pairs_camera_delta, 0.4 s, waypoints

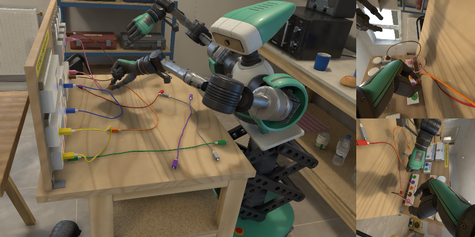R -203 -315 1294, -76 52 39, -10 49 -86, 18, tips 15 24 124, 15 70 125, 6 43 74, -10 40 66, -21 39 60. L -247 -126 1183, -75 66 8, 44 59 -68, 1, tips 15 -36 124, 16 -58 125, 7 -44 64, -10 -41 57, -22 -41 52. Base. Camera 569, 9 -86 -50

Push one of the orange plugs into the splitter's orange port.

R: position x=+1 y=+1 z=-1 rotation rx=-0.1 ry=+0.2 rz=-0.1 grip=+1 thumb thumb_x=+0 thumb_y=+0 thumb_z=+0 index index_x=-1 index_y=+0 index_z=+0 middle middle_x=+0 middle_y=+0 middle_z=-1 ring ring_x=+0 ring_y=+0 ring_z=-1 little little_x=+0 little_y=+0 little_z=-1 | L: position x=-92 y=-1 z=-5 rotation rx=+3.7 ry=+6.9 rz=+7.1 grip=-1 thumb thumb_x=+2 thumb_y=-16 thumb_z=-6 index index_x=+3 index_y=+17 index_z=-7 middle middle_x=+0 middle_y=+0 middle_z=+0 ring ring_x=+0 ring_y=+0 ring_z=+0 little little_x=+0 little_y=-1 little_z=-1 | base forward=+0 left=+0 turn_left=+0.0
